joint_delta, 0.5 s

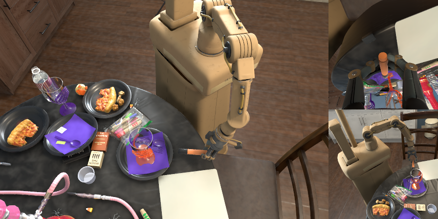R joints 25 72 85 -55 34 51, 338 -215 66, -12 -33 -94, 74 -66 13, 15, tips 0 -15 121, 10 14 123, -10 15 123. Torso joints 541. Camera 582 -533 923, -48 28 -83, 55 84 -3

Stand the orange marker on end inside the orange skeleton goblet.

R589243683701442318485t500513494i500489496m500489496
